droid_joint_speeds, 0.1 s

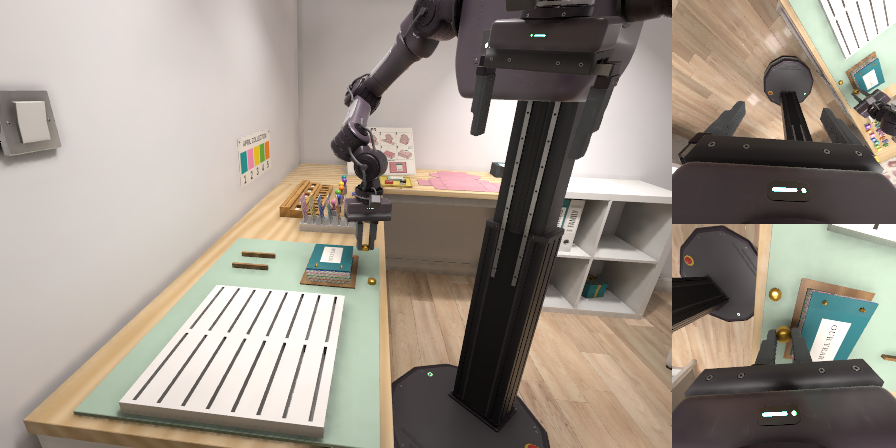R joints 0 53 -42 112 -64 -50 -126, 267 -227 96, 1 0 -100, 87 -49 1, 21. L joints 121 45 -115 117 -76 28 159, 397 161 422, -15 -10 -98, -1 -99 10, 110. Torso joints 918. Base. Camera 839 348 465, -59 -72 -36, -78 63 3

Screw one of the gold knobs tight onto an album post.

[0.63, -0.12, -0.13, -0.41, -0.31, 0.28, -1.27, 1.00, 0.00, 0.01, 0.00, 0.02, 0.00, 0.00, 0.01, 0.00, 0.000, 0.000, 0.000, 0.00]
